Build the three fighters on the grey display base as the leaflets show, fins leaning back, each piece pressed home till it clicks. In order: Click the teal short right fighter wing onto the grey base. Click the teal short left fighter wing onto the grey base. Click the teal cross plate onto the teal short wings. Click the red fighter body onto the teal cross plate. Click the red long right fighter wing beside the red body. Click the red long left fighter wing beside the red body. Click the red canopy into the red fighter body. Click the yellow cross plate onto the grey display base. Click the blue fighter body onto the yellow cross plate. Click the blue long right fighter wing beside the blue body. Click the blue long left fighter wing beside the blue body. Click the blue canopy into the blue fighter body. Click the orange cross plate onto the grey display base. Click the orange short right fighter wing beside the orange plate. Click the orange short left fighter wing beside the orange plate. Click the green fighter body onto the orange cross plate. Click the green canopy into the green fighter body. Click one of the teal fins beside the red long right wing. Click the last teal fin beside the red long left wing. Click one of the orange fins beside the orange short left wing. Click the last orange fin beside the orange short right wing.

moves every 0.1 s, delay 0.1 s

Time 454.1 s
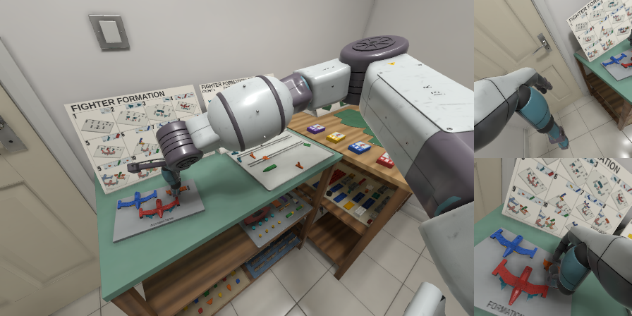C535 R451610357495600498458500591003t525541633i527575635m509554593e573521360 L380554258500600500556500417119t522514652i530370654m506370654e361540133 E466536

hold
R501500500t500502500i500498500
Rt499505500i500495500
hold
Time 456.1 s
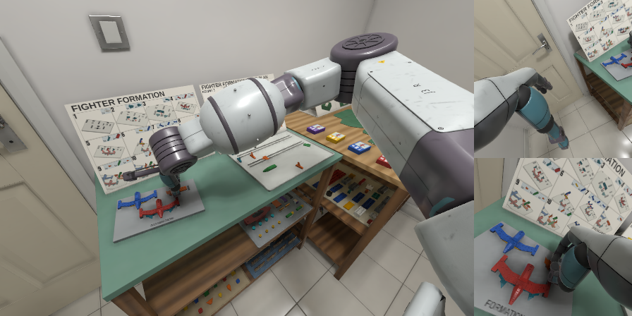C535 R450612357499600501457499590000t524549632i528564634m509554583e569521361 L380554258500600500556501417119t522514652i530370654m506370654e361540133 E466536

hold
R501503499m500501498
R501501499
R500498500t501503498i500498499m500500502
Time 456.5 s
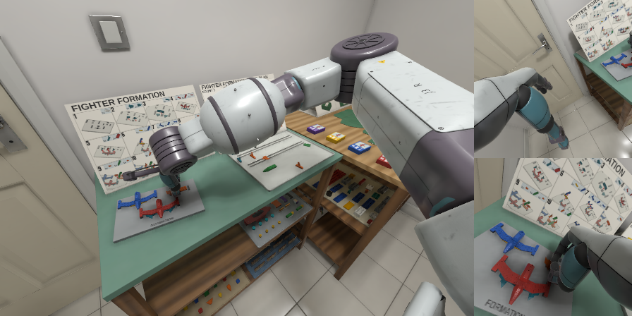C535 R451612357499600500457499590000t524549633i528564634m509555580e569521361 L380554258500600500556501417119t522514652i530370654m506370654e361540133 E466536

R500495500t500499500i499504501m500500507
R500489500t500496501i499507501m500502509
R502483501500501500500i499507501m500500511e503488497
R506477503500503500500
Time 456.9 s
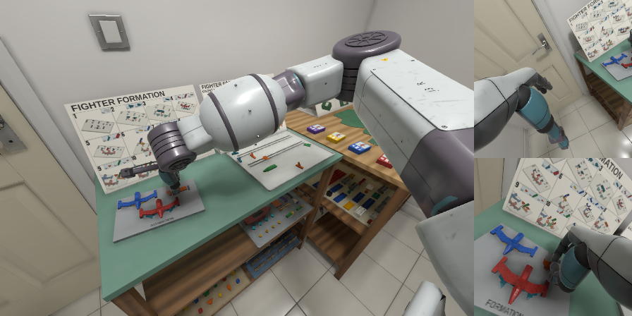C535 R451609357500600500457500590000t524547633i527569635m509556587e570520360 L380554258500600500556500417119t522514652i530370654m506370654e361540133 E466536

R513474507500505500500t500499500i500501500
R525476514500509500500t500496500i500503500
R536481520500514500500t500495500i499505500e531492493
R543489523500518500500t500495500e532497493
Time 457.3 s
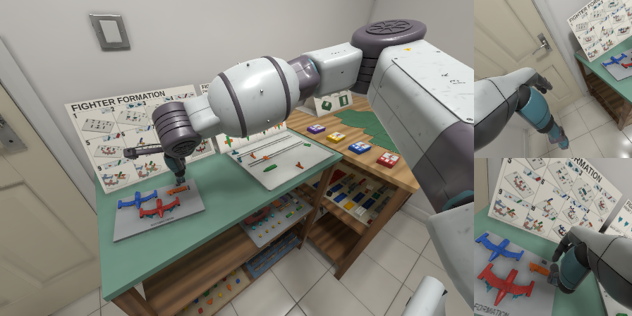C535 R458599361499600501467499594000t524544633i527573636m509555593e576516358 L380554258500600501556501417119t522514652i530370654m506370654e361540133 E466536

R546494525500521499500e530499493
R547499526500523499500e528504494
R547500526501525499500e524504494
R547500526501526499500e521504494
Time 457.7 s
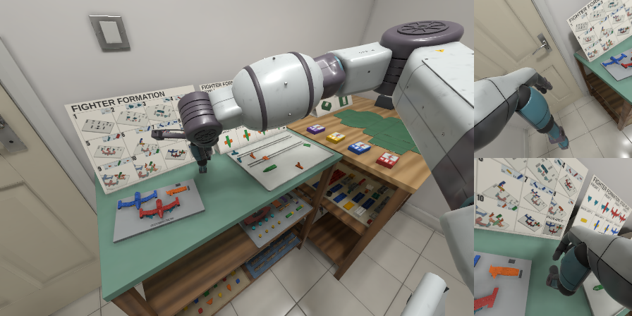C535 R477597372499600500496500600005t524540633i526577636m509555593e590516355 L380555258500600501556501417119t522514652i530370654m506370654e361541133 E466536

R547500526501527499500e519504494
R546499526501527499500e519503494
R547501526500527498500e516506495
R547501526500527498500e516506495
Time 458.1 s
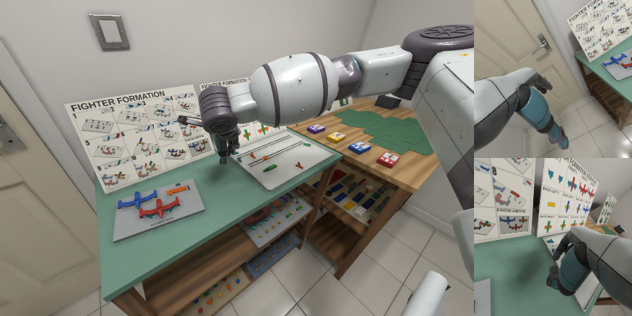C535 R497596382499600501534499594005t524540633i526577636m509555593e600518352 L380554258500600501556501417119t522514652i530370654m506370654e361540133 E466536

R547501526501526498500e515506495
R547501526501525498500e516505494
R546501526501523499500e517506493
R544505525500520499500e517507493
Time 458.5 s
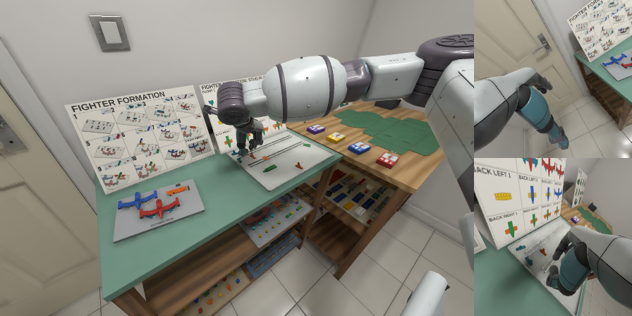C535 R516597393501600502565498576005t524540633i526577636m509555593e607521350 L380554258500600500556501417119t522514652i530370654m506370654e361540132 E466536

R541508523500517499500
R533514519501513499500
R523519513501509499500
R512519507
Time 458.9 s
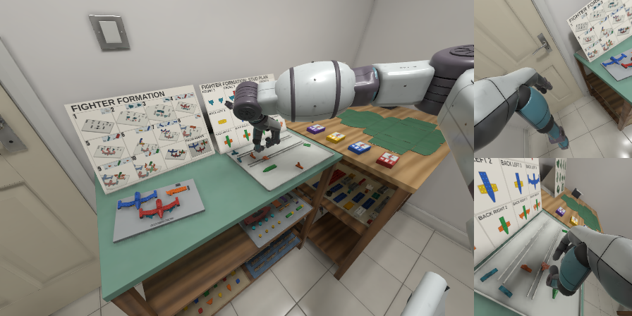C535 R532601401501600502580498559005t524540633i526577636m509555593e614525347 L380554258500600501556501417119t522514652i530370654m506370654e361540133 E466536

R504515503500501499500
R501509500
R500503500
hold
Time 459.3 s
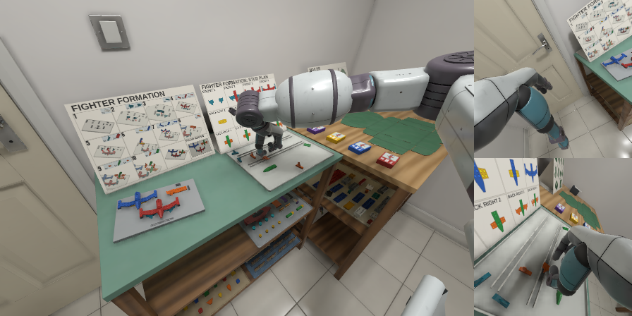C535 R534607402502600501582498558005t524540633i526577636m509555593e615527347 L380554258500600500556500417119t522514652i530370654m506370654e361540133 E466536

hold
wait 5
R497504504e493497503
R494508508500501500500
R493511509
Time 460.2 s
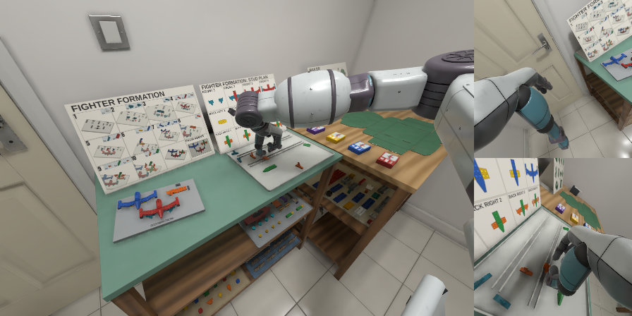C535 R533608404502600501582498558005t524540633i526577636m509555593e614527348 L380554258500600500556501417119t522514652i530370654m506370654e361540133 E466536

R495513507
R498511504
R500508501
R500505500
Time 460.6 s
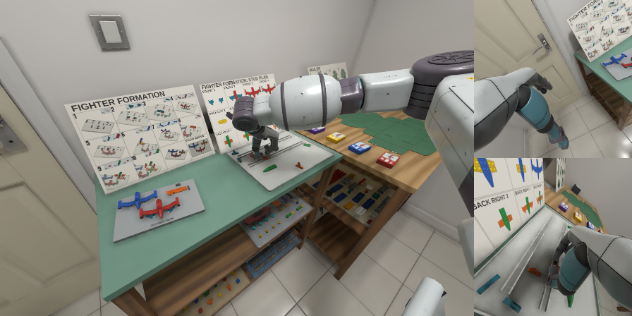C535 R531612406502600501582498557005t524540633i526577636m509555593e610528350 L380554258500600500556500417119t522514652i530370654m506370654e361540132 E466536

R500504499
hold
R500501500
Rt500504500i500498500
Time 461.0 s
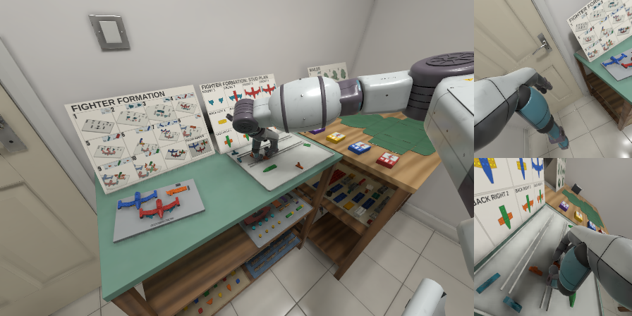C535 R531613406502600501582497557005t524540633i526577636m509555593e610528350 L380554258500600500556500417119t522514652i530370654m506370654e361540133 E466536

Rt500507500i501494500
hold
Ri501494500
Rt500501499i500498498
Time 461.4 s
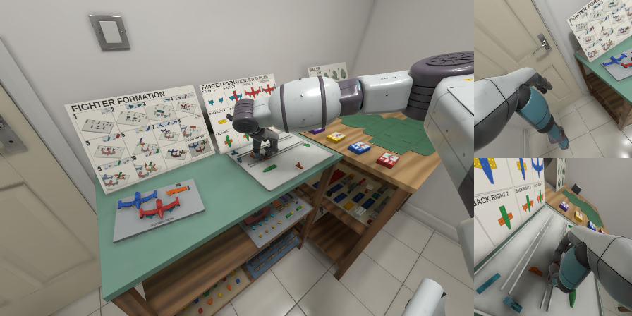C535 R531613406502600501582498557000t524544634i527574637m509555593e610528350 L380554258500600500556501417119t522514652i530370654m506370654e361540133 E466536

Rt501503497i501496496m500500497
Ri501495496m500499496
Rt501505497
Rm500500496
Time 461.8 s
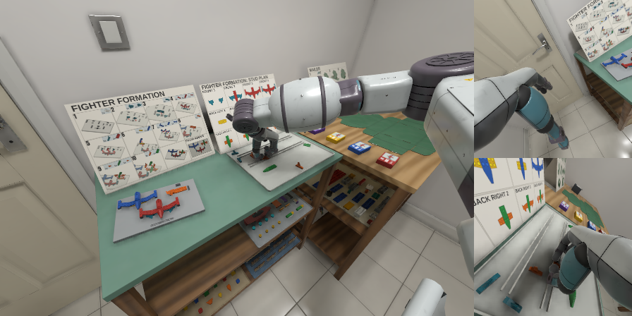C535 R531613406502600501582498557001t524543633i527574635m509554590e610528350 L380554258500600500556500417119t522514652i530370654m506370654e361540133 E466536

Rm500500496
hold
R500499500m500500496
R500492500
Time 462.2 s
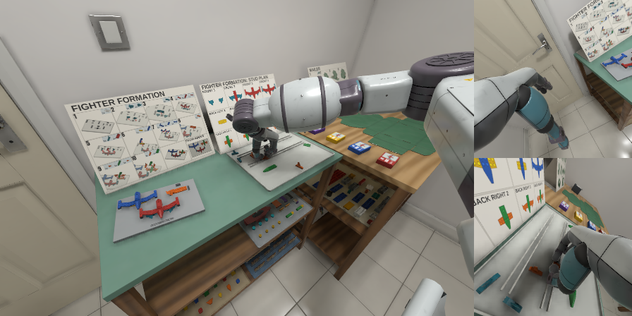C535 R531613406502600501582498557000t524543633i527574635m509554586e610528350 L380554258500600500556500417119t522514652i530370654m506370654e361540133 E466536

R499484499m500500496
R493476495500498500500e501489498
R485472491500494500500m500500496e497485499
R473472484500489500500
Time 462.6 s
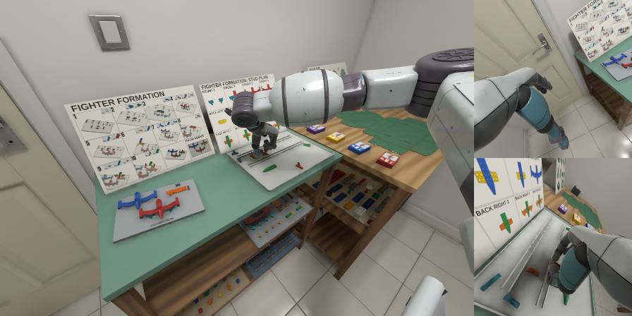C535 R530606405502600502581498559000t524543633i527574635m509554581e611527349 L380554258500600500556500417119t522514652i530370654m506370654e361540132 E466536

R464478478499484500500
R457485474499480500500i500495499m500501499e488489504
R455491472499477501500e484491505
R453495470499474501500e485493505
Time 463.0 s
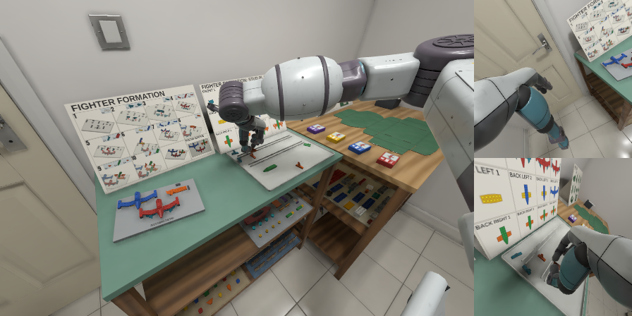C535 R514597395501600502564498577001t524543633i527574636m509555579e607521350 L380554258500600500556500417119t522514652i530370654m506370654e361540133 E466536

R453498471499472501500e484494505
R453501471499472501500e484494505
R453501471498471501500e483496505
R453500471498471501500e484497505
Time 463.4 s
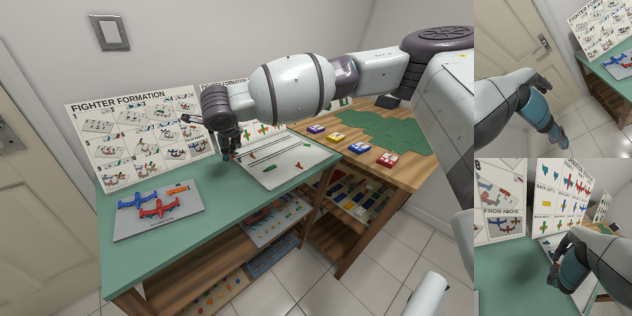C535 R495597383501600501530499595001t524543633i527573636m509555579e599518353 L380554258500600500556500417119t522514652i530370654m506370654e361540133 E466536

R453500471498472501500e482495505
R453502471499474501500e478495506
R452504471499475502500e477499507
R454508473498478502500e473501507
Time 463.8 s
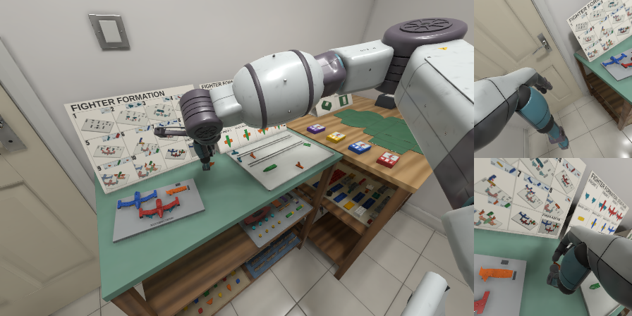C535 R475597371502600500491500600001t524543633i527573636m509555579e590515355 L380554258500600500556500417119t522514652i530370654m506370654e361541133 E466536

R459514476498482501500e471502507
R470522482499487501500
R480525488499492501500
R490523495499496501500
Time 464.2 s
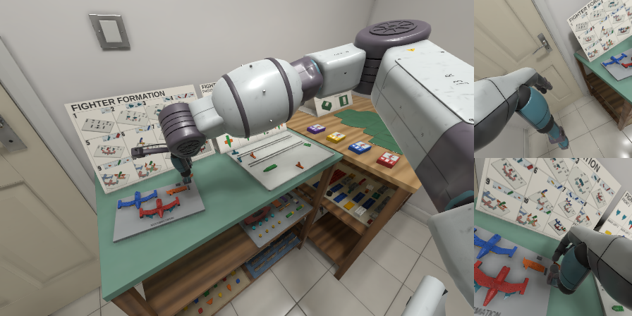C535 R460603362502600499468502595001t524543633i527573636m509555579e578516358 L380554258500600500556500417119t522514652i530370654m506370654e361540133 E466536

R497518499
R500510500
hold
hold
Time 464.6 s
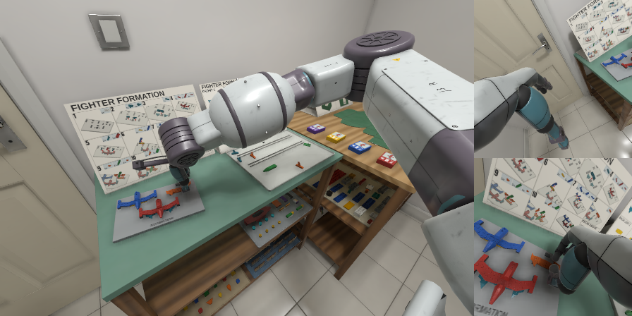C535 R458610361501600498466502594001t524543633i527573636m509555579e575520359 L380554258500600500556500417119t522514652i530370654m506370654e361540133 E466536

hold
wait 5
R500502499
R501505499500499501500
R501506499e502501500
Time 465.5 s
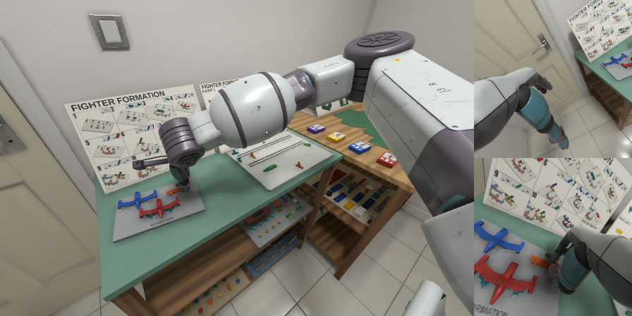C535 R458610361501600498466502594001t524543633i527573636m509555579e575521359 L380554258500600500556500417119t522514652i530370654m506370654e361540133 E466536

R501505500
R499503500
R500504500
R500503500
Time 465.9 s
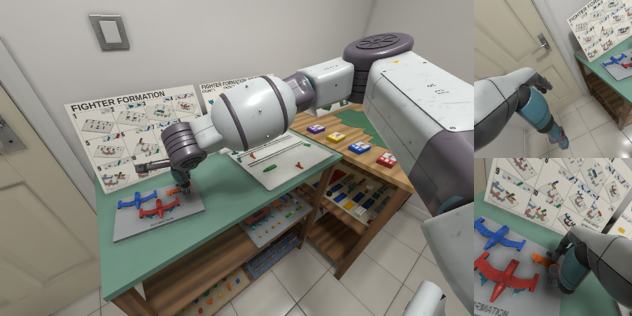C535 R458612360500600498465502594001t524543633i527573636m509555579e576521360 L380554258500600500556500417119t522514652i530370654m506370654e361540133 E466536

hold
R500502500
R499502500
R499502501
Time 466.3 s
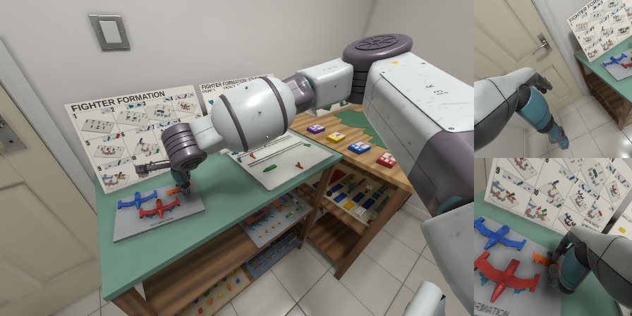C535 R458612360500600498465502594001t524543633i527573636m509555579e576522360 L380554258500600500556501417119t522514652i530370654m506370654e361540133 E466536

R500502501
R501502501
hold
hold
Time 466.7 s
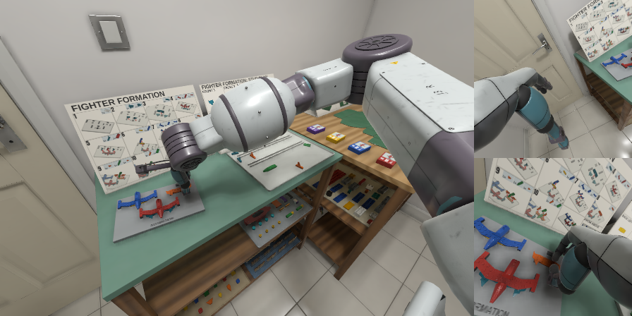C535 R458613361500600498465502594001t524543633i527573636m509555579e576522360 L380554258500600500556501417119t522514652i530370654m506370654e361540133 E466536

R500502500
hold
hold
Rt502505499i501495497
hold
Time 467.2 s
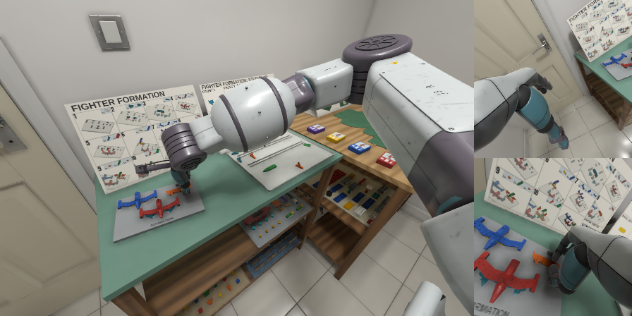C535 R458613360500600498465502594001t524543633i527573636m509555579e576522360 L380554258500600500556501417119t522514652i530370654m506370654e361540133 E466536

hold
Rt501507497i501494496
R500501500t501506498i501495498
Rt500502499i500498499
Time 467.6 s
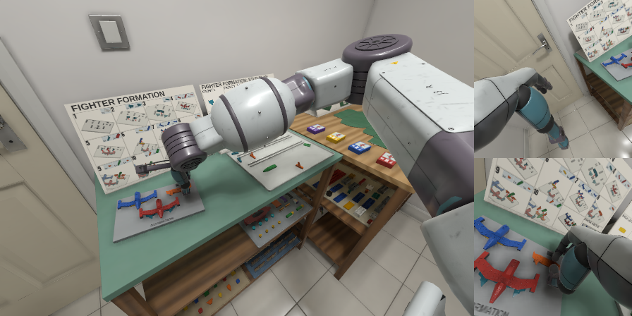C535 R458613361500600498465502594001t524543634i527573636m509555579e576522360 L380554258500600500556501417119t522514652i530370654m506370654e361540133 E466536

R500500500t500499500i500500501
R500497500i500501500
R501494500501499500500t500498500
R503494501502496500500t500499500i500502500m500500502
R505497501502493500500i500501500m500499507
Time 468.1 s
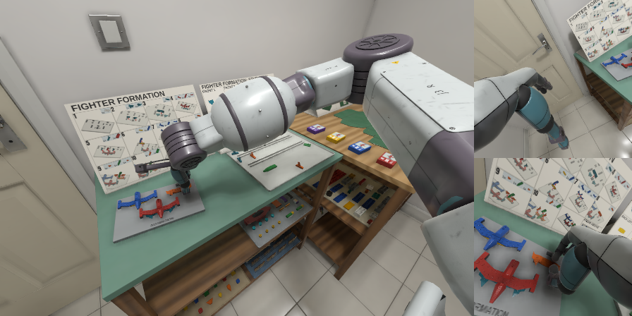C535 R458612360500600498464502593002t524542634i527574636m509555579e576522359 L380554258500600500556500417119t522514652i530370654m506370654e361540133 E466536

R505500501501494500500m500500507
R502500501t500501499m500500507
Rm500500507
Rt500503499i500498499m499499507
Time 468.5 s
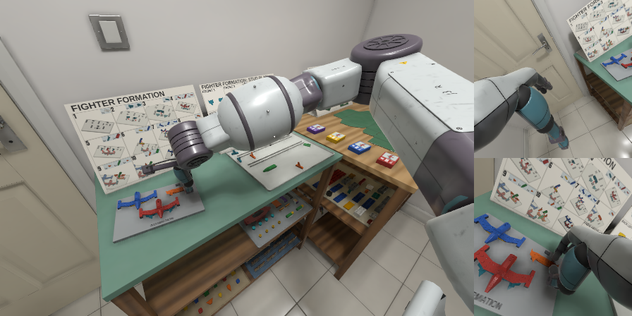C535 R460611361500600500458500591003t524541634i527575636m509555586e580522359 L380554258500600500556501417119t522514652i530370654m506370654e361540133 E466536

Rt500505500i500494500
hold
Rt500504500i501495500
Rt500503500i501495499
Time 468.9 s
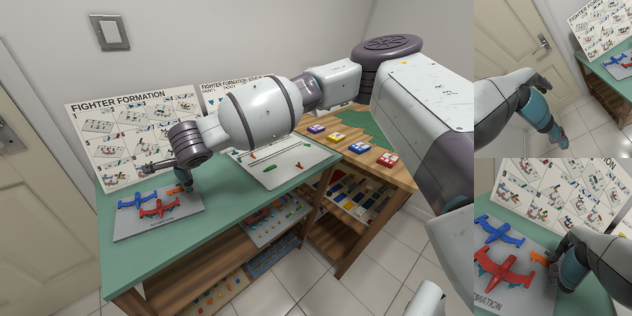C535 R460611361500600500458500591000t524545633i527570636m508554592e580522359 L380554258500600500556500417119t522514652i530370654m506370654e361540133 E466536

Rt500503500
Rt500503500i500497500
R500501500t500499500i499500500
R500502500t500502499i500497499m500500499e499499500
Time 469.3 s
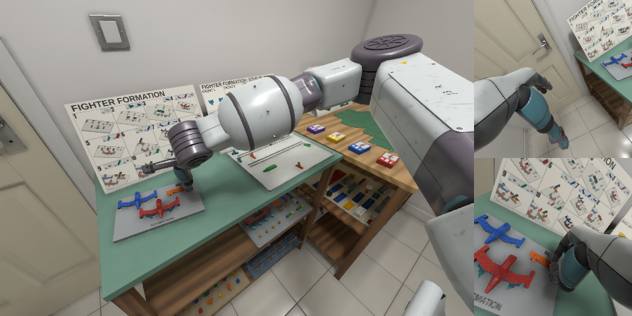C535 R460611361500600500458500591000t524549634i528566636m508554592e580522359 L380554258500600500556500417119t522514652i530370654m506370654e361540133 E466536

R500502500t501504497i501495497m501500497e499499500
R500502500t501507497i501493497m501500496e499499500
R500505500t501504498i501496498m500500496e498500500
R500508500t500501500i500499500m500500496 Le500499500
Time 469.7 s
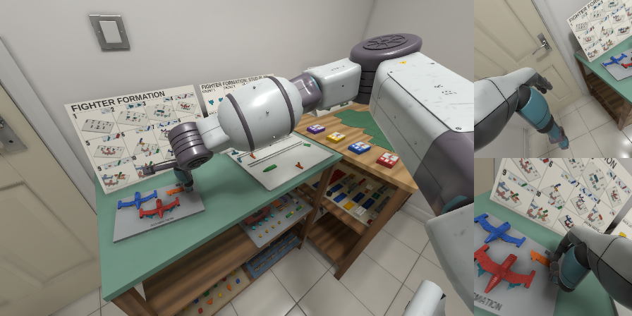C535 R460612361500600500458500591000t524549633i528564635m509554589e579522359 L380554258500600500556501417119t522514652i530370654m506370654e361540133 E466536

R500507500500500500500m500500496e499504501
Rt500503499i500497500
Rt501506497i501495498m500500497
Rm500500496
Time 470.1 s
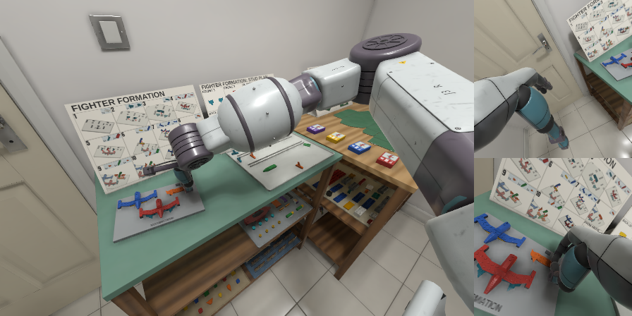C535 R459612361499600501458499591000t524549633i528564634m509554585e579522359 L380554258500600500556501417119t522514652i530370654m506370654e361540133 E466536

Rt501506498
Rm500501497
Rm500501498
R500504499m500501498
R500501499t501505498m500501498
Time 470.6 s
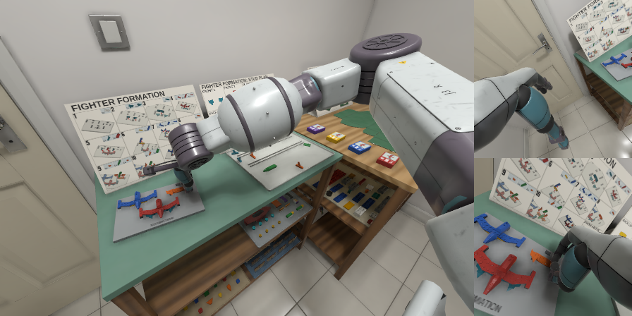C535 R460612361499600501458499591000t524549632i528564634m509555580e579522359 L380554258500600501556501417119t522514652i530370654m506370654e361540133 E466536

R500499499t501503499i500499500m500500502
R500496499t500499500i499504501m500500507
R501489499t500496501i499507501m500499513
R502482500
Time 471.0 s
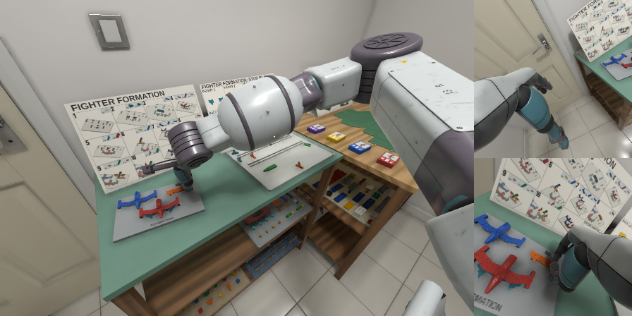C535 R460611361500600500458500591000t524549633i528566635m509555584e580521359 L380554258500600500556500417119t522514652i530370654m506370654e361540133 E466536

R507476503m500499505e512488495
R515474505500499500500m500500502e521487492
R528476510t500496500i499504500e538494489
R540482514500498500500t500495500i499505500e550501485
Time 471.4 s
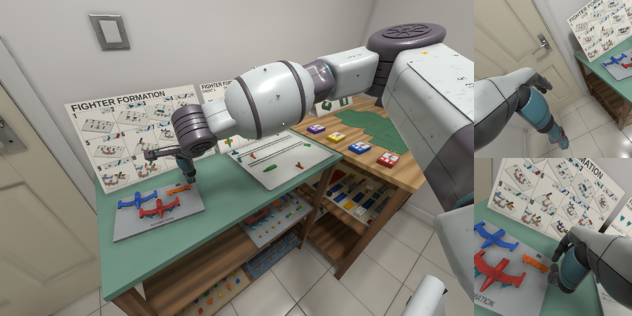C535 R464601362500600501457499590000t524545633i527571635m509554592e585517357 L380554258500600500556500417119t522514652i530370654m506370654e361540133 E466536

R547489518501497501500e560516482
R550495519501497501500e563526479
R552499520501497500500
R551500519501496500500
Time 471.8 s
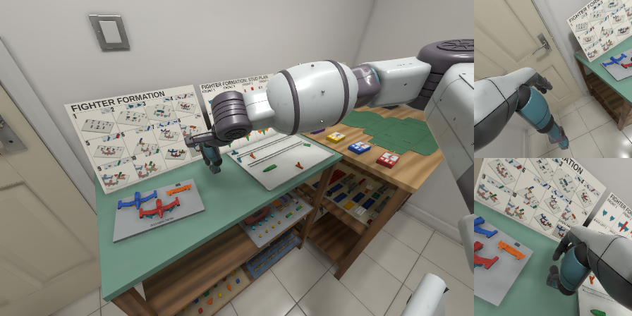C535 R483597370499600502454497589004t524541634i526576636m509554592e608523350 L380554258500600501556501417119t522514652i530370654m506370654e361540132 E466536

R550500518501496501500
R551500518501496501500
R551500519501497501500
R551501519501497501500
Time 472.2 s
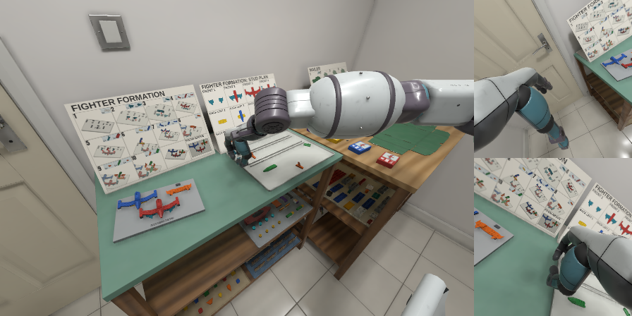C535 R505597378497600504449495586004t524541634i526576636m509554592e632533337 L380554258500600501556501417119t522514652i530370654m506370654e361540132 E466536

R551502519501497501500
R551502519501497500500
R548505518501497500500
R544509517
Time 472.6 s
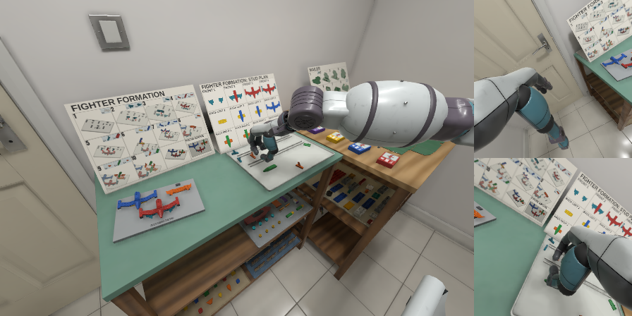C535 R526597386496600505445493583004t524541634i526576636m509554592e649542321 L380554258500600501556501417119t522514652i530370654m506370654e361540132 E466536

R535516514500498500500
R524520509500499500500
R513520505
R505516502
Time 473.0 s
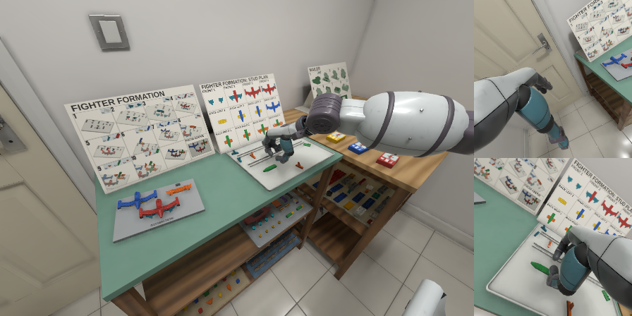C535 R539604391496600506443493582004t524541634i526576636m509554592e657546310 L380554258500600501556501417119t522514652i530370654m506370654e361540132 E466536

R501509501
hold
hold
hold
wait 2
